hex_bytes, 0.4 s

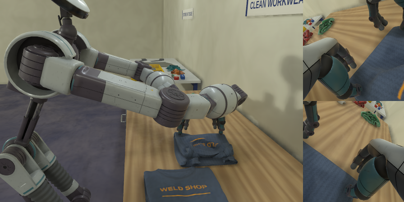R 361 552 1313, -1 100 3, -10 -3 99, 46, tips 21 25 153, 30 92 154, 6 91 154. L 164 552 1310, 1 100 3, -44 4 -90, 46, tips 21 -25 153, 30 -91 155, 6 -92 154. Base. Camera 1417, 0 29 96, 100 0 0

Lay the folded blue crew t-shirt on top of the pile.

8017659048008008009CE80080080080080080080080080081282991A8008008009C9800800800800800800800800800800800800
